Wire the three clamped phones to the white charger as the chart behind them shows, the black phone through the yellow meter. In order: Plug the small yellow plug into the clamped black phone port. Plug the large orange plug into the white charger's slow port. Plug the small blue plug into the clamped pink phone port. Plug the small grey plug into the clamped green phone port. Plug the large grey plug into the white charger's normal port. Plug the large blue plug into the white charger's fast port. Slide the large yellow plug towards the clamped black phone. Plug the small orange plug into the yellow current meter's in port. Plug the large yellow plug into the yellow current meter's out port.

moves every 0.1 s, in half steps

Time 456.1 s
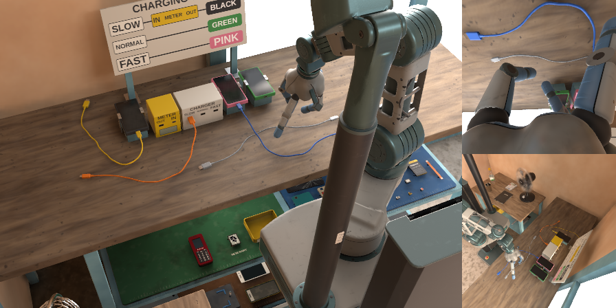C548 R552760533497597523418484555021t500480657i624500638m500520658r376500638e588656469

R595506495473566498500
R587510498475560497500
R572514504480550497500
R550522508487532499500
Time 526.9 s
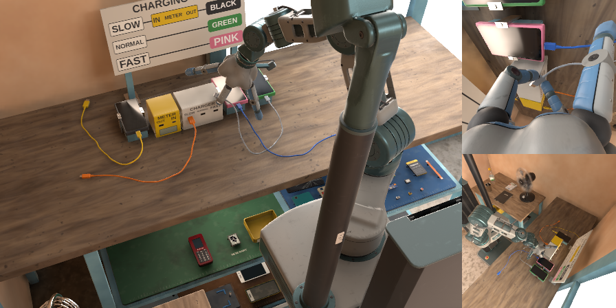C548 R496759541463592515462500408013t500486657i618500644m500518657r383500644e566664488

hold
hold
R513498495500508500500m500493497
R525494486500518500500i499500501
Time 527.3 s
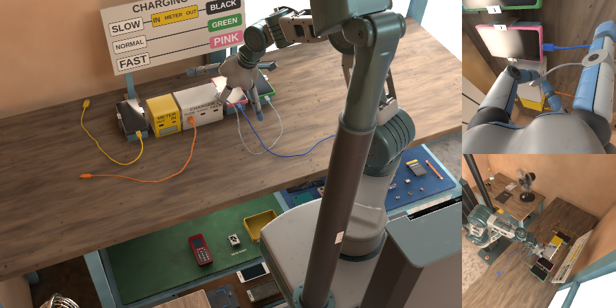C548 R498759540464592517458500409013t500486658i618500644m500518657r383500644e567663487

R533494476497530499500m500492497r501500501
R530500467497542499500m500493497
R505506464497548499500t500504498i499500501
R478510461497550499500
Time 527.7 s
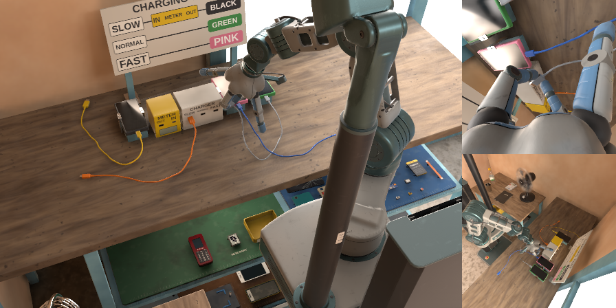C548 R502759534470592525433498426012t500485658i617500645m500517657r384500645e570660480

R457514463497550499500
R447516463497548499500
R444514462497548499500
R445516466499546498500e431518493
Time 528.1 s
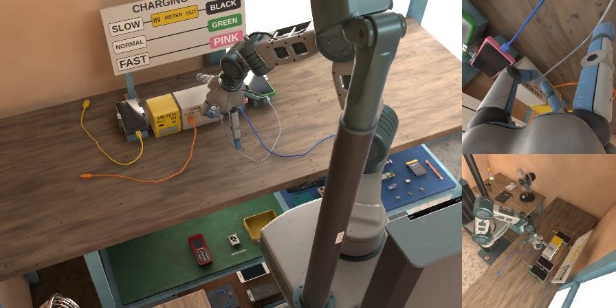C548 R491762526480593532412497453012t500485658i616500645m500517657r384500645e559661478

R456530481499536498500
R470544499499522498500
R483540511
R493528514500502500500
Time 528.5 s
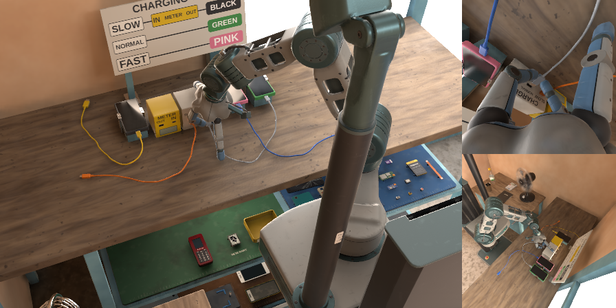C548 R486769526486593534406498466012t500485658i616500645m500517657r384500645e547665479

R497512510
R500504504
hold
hold
